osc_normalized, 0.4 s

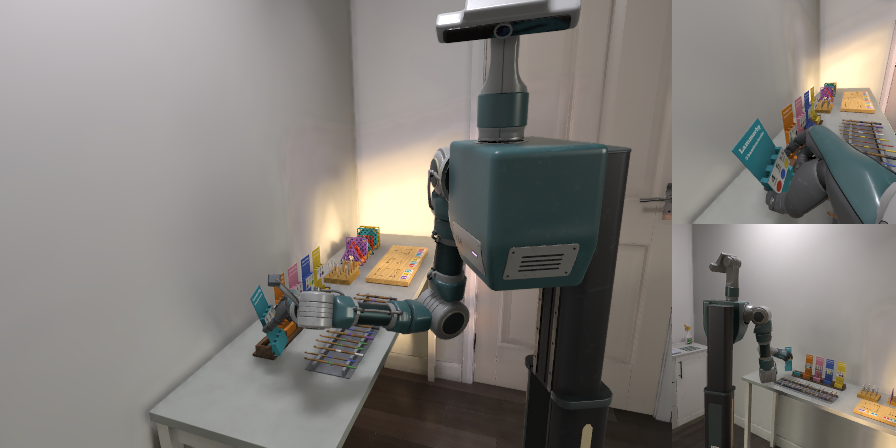R 485 -267 140, 67 -33 -66, -26 -94 21, 35, tips 15 13 124, 15 80 125, 7 45 66, -10 41 59, -22 40 53. Base. Camera 341 670 625, -3 -96 -26, -100 4 -5

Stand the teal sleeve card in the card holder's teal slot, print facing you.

[0.088, -0.424, 0.009, 0.168, -0.347, -0.172, 0.59, 0.000, 0.000, 0.000, 0.000, 0.000, 0.000, 0.000, 0.000, 0.000, 0.000, 0.000, 0.000, 0.000, 0.000, 0.000, 0.000, 0.000, 0.000]
